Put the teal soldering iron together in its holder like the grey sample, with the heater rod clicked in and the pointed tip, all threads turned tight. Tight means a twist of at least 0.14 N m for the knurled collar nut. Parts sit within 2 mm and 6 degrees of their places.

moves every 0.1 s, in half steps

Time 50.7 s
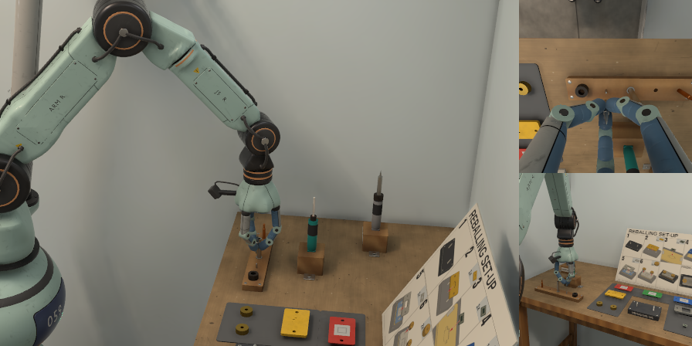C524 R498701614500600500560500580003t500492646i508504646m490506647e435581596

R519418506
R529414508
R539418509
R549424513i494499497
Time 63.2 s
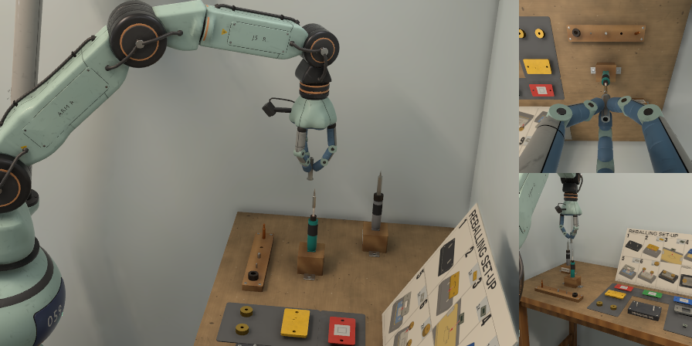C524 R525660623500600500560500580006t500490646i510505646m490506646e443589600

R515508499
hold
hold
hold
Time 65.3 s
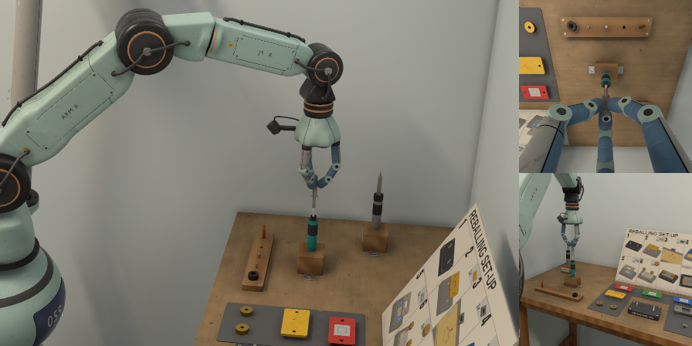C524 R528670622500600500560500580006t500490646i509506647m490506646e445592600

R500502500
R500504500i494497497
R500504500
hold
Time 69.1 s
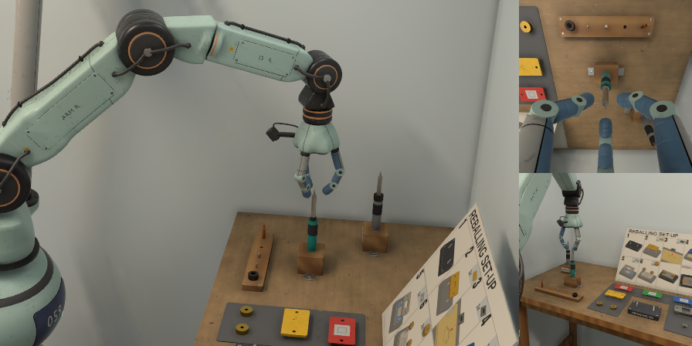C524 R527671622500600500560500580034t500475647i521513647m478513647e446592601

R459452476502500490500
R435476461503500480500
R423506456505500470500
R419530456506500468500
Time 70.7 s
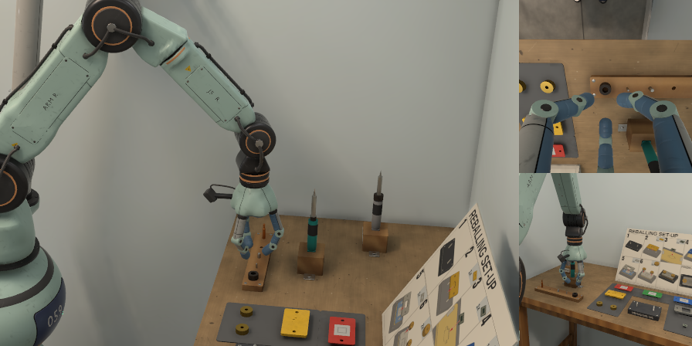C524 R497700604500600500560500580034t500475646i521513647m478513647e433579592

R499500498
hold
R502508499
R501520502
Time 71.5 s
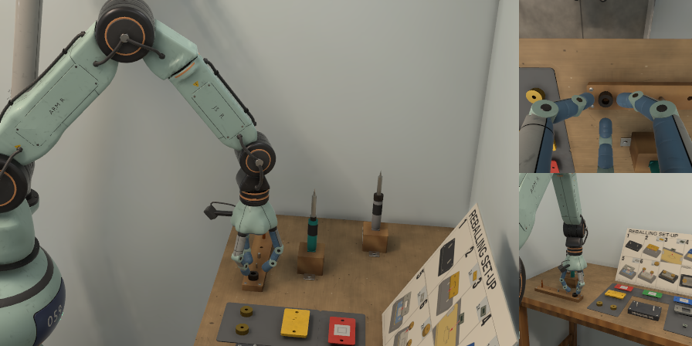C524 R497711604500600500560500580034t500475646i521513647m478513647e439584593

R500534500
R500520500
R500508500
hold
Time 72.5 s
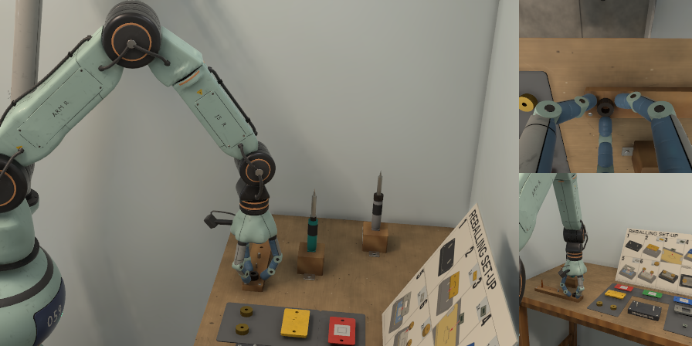C524 R497715604500600500560500580027t500479647i519511646m481511647e441586593

Rt500505500i496498500m505498500
Rt500505500i496498500m504498500
Rt500505500i496498500m504498500
Rt500505500i496498500m505497500
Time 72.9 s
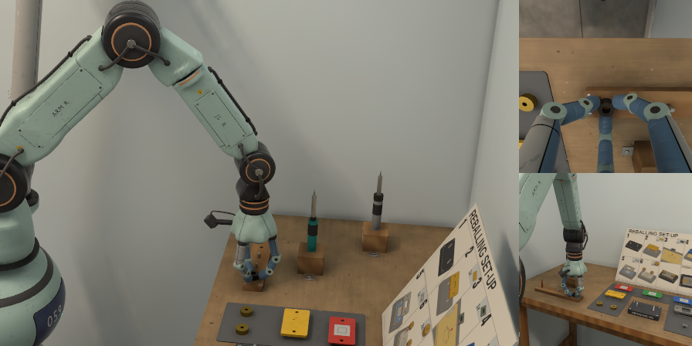C524 R497715604500600500560500580019t500484647i516509647m484509647e441586593

Rt500502499i497498499m503498499
Rt500505497i493496496m507496496
hold
Rm507496496
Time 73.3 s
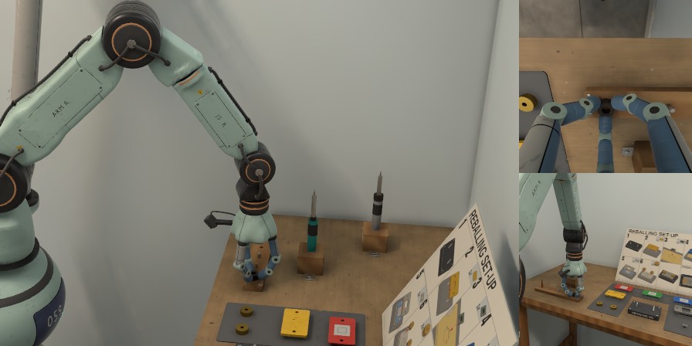C524 R497715604500600500560500580017t500484646i515509646m485508646e441586593

hold
R500498500
R500492500
R500480500
R500468500
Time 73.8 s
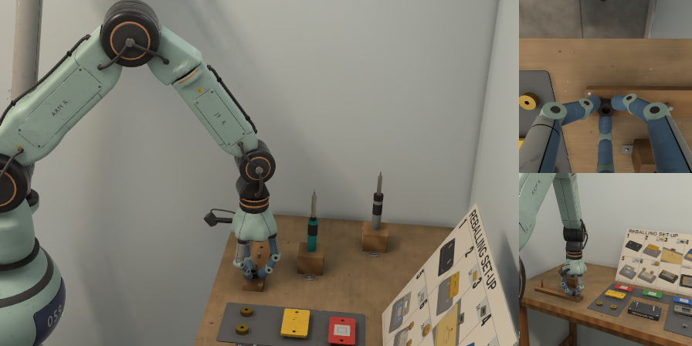C524 R497713604500600500560500580017t500484646i515509646m485508646e440585593

R501452502
R504438503
R509424504500498500500
R513418507499496498500
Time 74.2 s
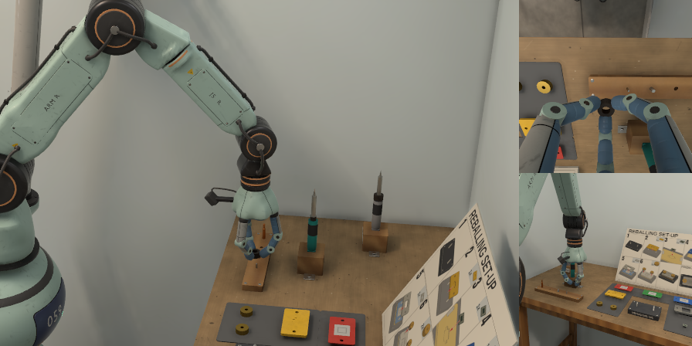C524 R498700605501600500559499580017t500484646i515509646m485508646e434579592

R519416510500492496500
R526418516500490496500
R536422522500488496500
R544428524501486493500
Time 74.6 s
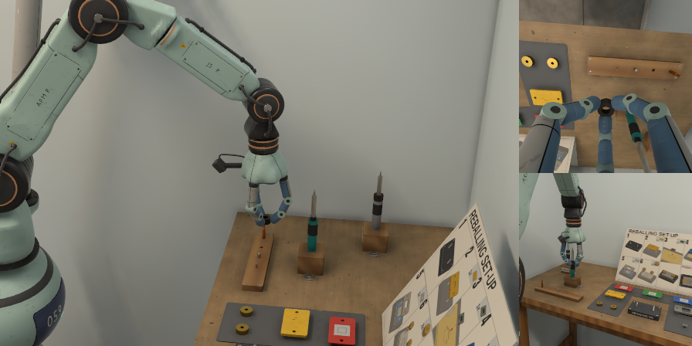C524 R503681608504600500553497585017t500484646i515509646m485508646e427575592

R550434528500484491500
R555442532500484491500
R560452537501486493500
R564462537501486493500
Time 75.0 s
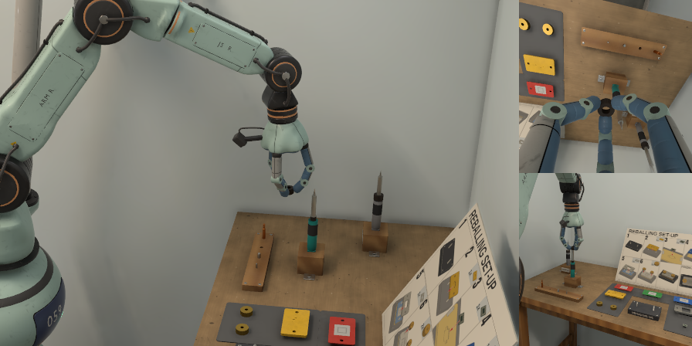C524 R515668615510599501543494590017t500484646i515509646m485508646e430577595

R559476535500486491500
R550486531500486491500
R536496522501488493500
R524506512502490495500
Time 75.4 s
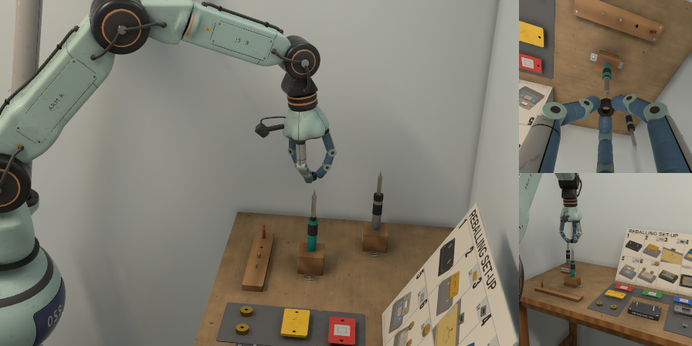C524 R526665622515599503533492594017t500484646i515509646m485508646e436582598

R513506507502494495500
R504504503
hold
Ri495496497m507497497
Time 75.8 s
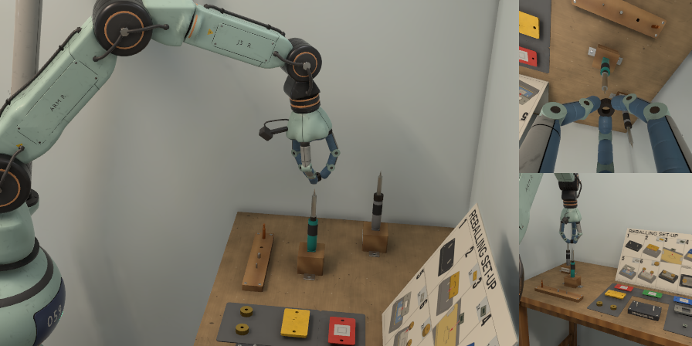C524 R528666623517598504530491595017t500484646i515509646m485508646e436582598

hold
hold
R499508498
R495516496
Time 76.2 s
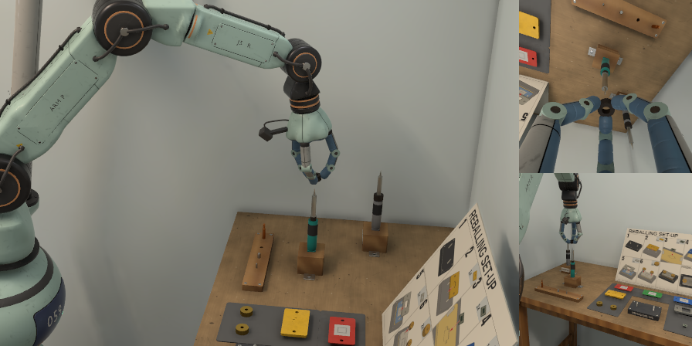C524 R528666622517598504530491595017t500484646i515508646m485509646e436582598

R496526497
R499534498
R499536498
R500530500
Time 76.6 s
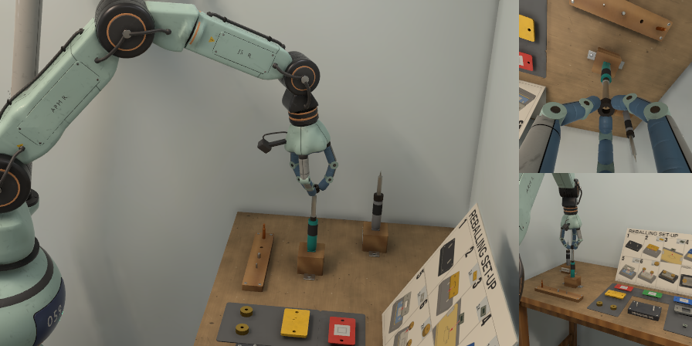C524 R527673622517598504530491595017t500484646i515508646m485509646e437583598

R500520500
R500512500
hold
hold
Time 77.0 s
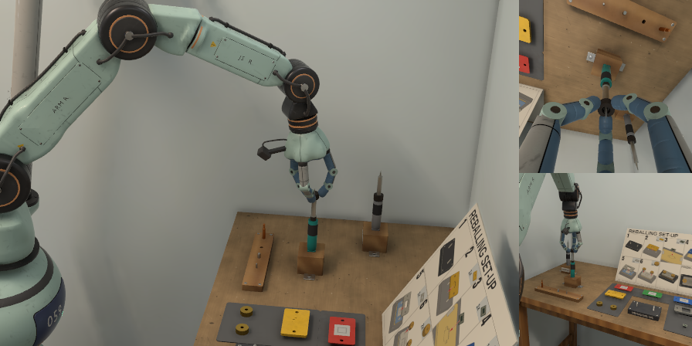C524 R527676622517598504530491595017t500484646i515508646m485509646e438584598

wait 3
R500502500
R500504500
hold
R503504501
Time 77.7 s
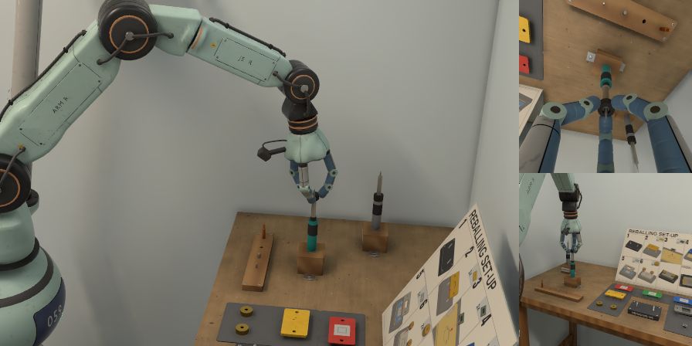C524 R527677622517598504530491595017t500484646i515508646m485509646e438584598

hold
R503504501
hold
R500502500
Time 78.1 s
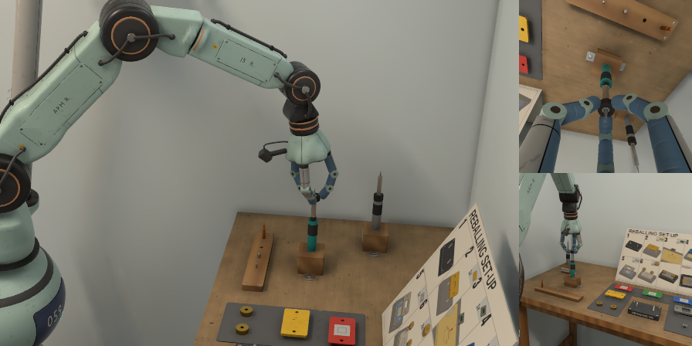C524 R528677622517598504530491595017t500484646i515508646m485509646e439585598

R499502498
R499504498
hold
hold
hold
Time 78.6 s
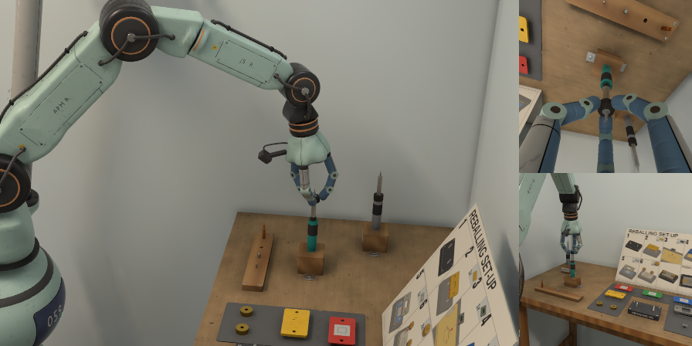C524 R528678622517598504530491595017t500484646i515508646m485509646e439585598

R500502500494466505500
R503506501488432511500
R504510500486422512500
R503516501489420513500
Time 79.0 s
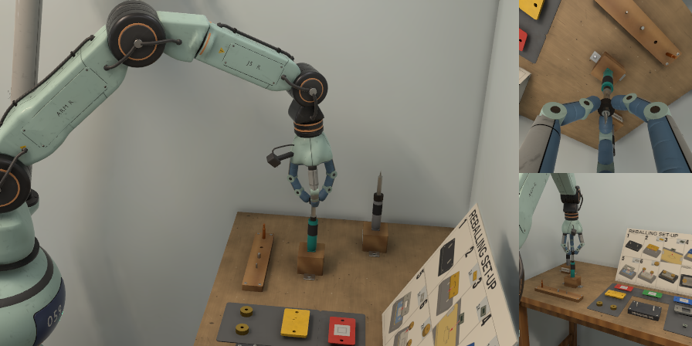C524 R528679622510599502492499600017t500484646i515508646m485509646e442588599

R503518501491418514500
R504522500493418513500i494497498m506496497
R503524501496420509500
R501522502497422504500
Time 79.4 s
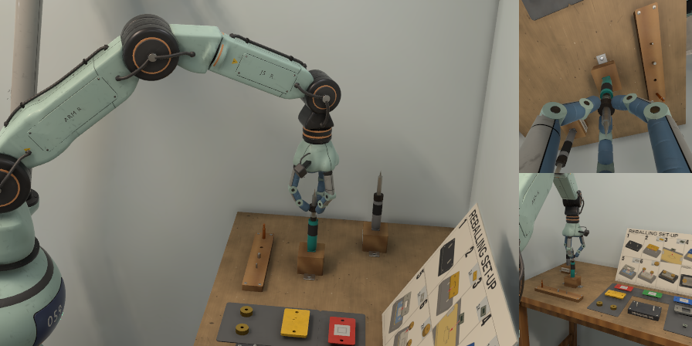C524 R528684622501600501436500577017t500484646i515509646m485509646e448595601

R500518500498420501500
R500514500498420501500
R501510502500418500500
R501506502500424500500
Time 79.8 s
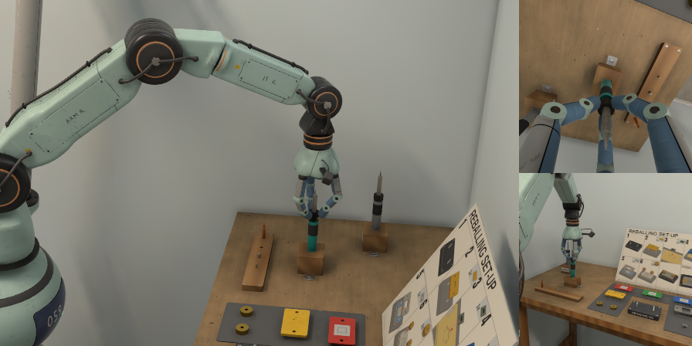C524 R528687622500600500406500533017t500484646i515509646m485508646e449596601

R498504501500454500500
R500502500500484500500
hold
hold
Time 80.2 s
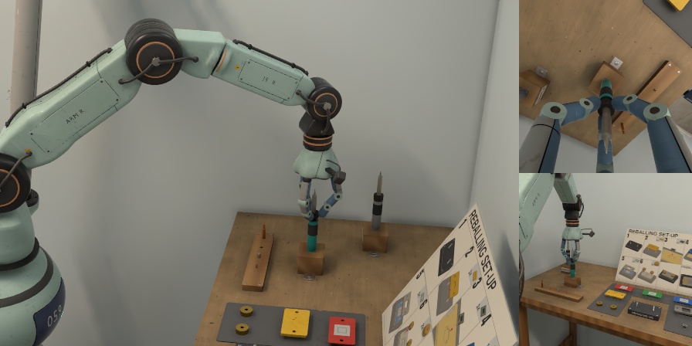C524 R528687622500600500400500505017t500484646i514510646m485508646e449596601

R500500500500546500500
R499502498500592500500i496495497m507498497
R499502498500604500500
R500500500500606500500
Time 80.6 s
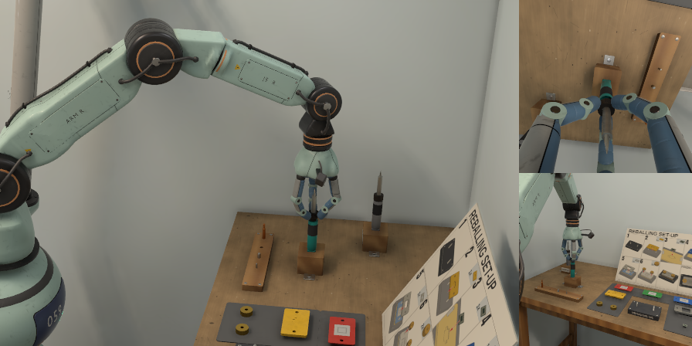C524 R528687622500600500417500555017t500484646i516508646m486509646e449596601

R500502500501608497500
R497502499501608497500i493497497
R497500499500606500500
R500502500501610502500
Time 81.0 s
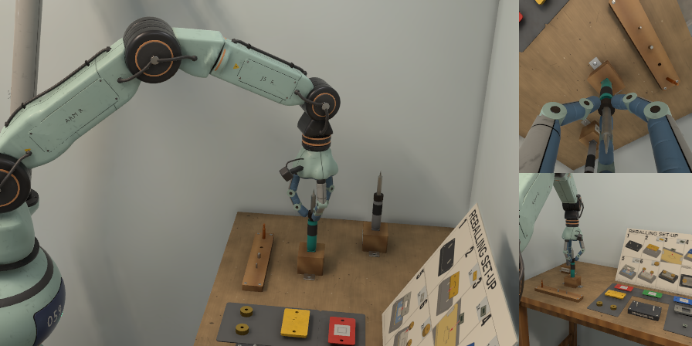C524 R528687622500600500483500599017t500484646i516508646m486509646e449596601

R500502500502608499500
R498500501502608499500i493498497m505495497
R498500501500606500500
R501502502500606500500
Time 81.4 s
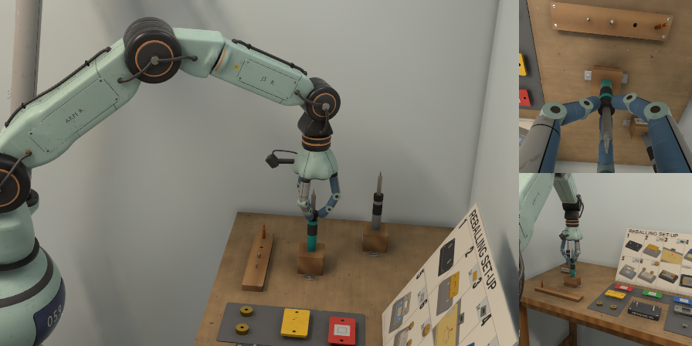C524 R528687622500600500561500580017t500484646i515508646m486509646e449596601

R501502502502608499500
R498500501502606499500
R500500500500606500500
R501502502500608500500
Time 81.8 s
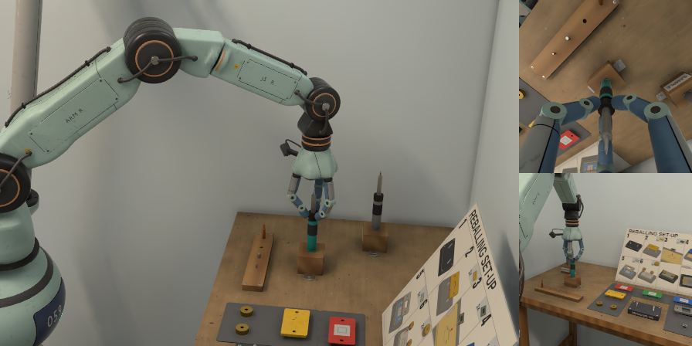C524 R528687622500600500599500511017t500484646i515509646m485508646e449596601

R501502502502608499500
R501500502502606499500
R501500502500610500500
R501502502500606500500
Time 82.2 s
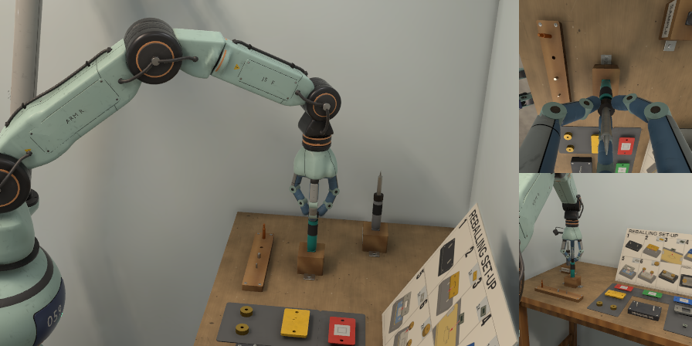C524 R528687623500600500575500434017t500484646i515509646m485509646e449596601

R500502500499606498500
R500500500499606498500
R503500501502608499500
R503502501502608499500
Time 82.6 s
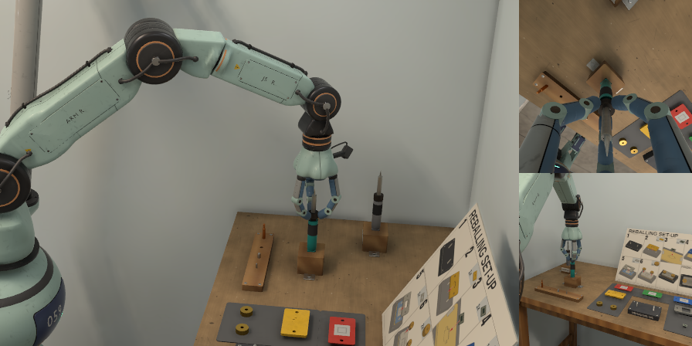C524 R528687623500600500505500400017t500484646i515509646m485509646e449596601

R502502499500608500500
R500500500500608500500
R500500500499608498500
R501502497499598498500
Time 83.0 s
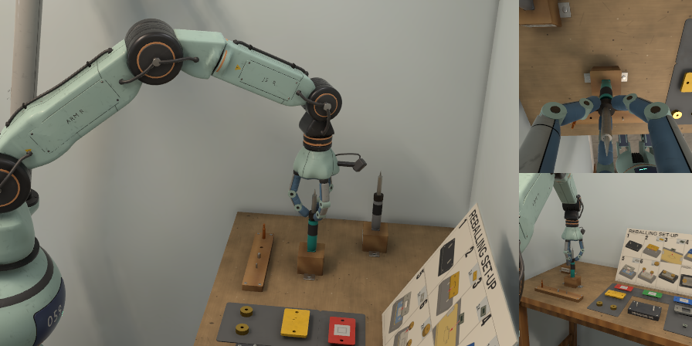C524 R528687623500600500430500428017t500484646i515509646m485508646e449596601

R502502499500562500500
R500500500500520500500
hold
hold
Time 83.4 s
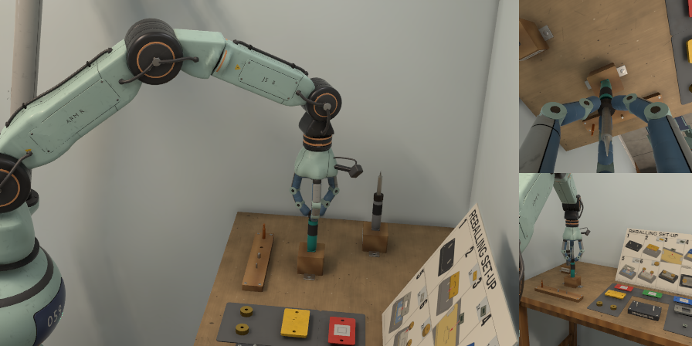C524 R528688623500600500414500450017t500484646i515509646m485508646e449596601

R500500500500500500500t500504498i496498498m505497498
Rt500501500i499499500m502499500
Rt500499500i501501500m499501500
Rt500497500i503502500m497501500
Rt500496500m497502500
hold
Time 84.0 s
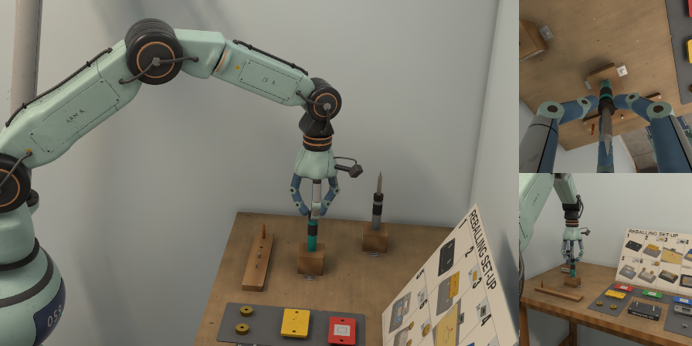C524 R528688623500600500413500450024t500481646i518510646m483510646e449596601

Rt500497500
Rt500498500m499501500
R500500500500492500500t500498500
R500500500500454500500i501500500m499500500
R500500500500414500500m499500500
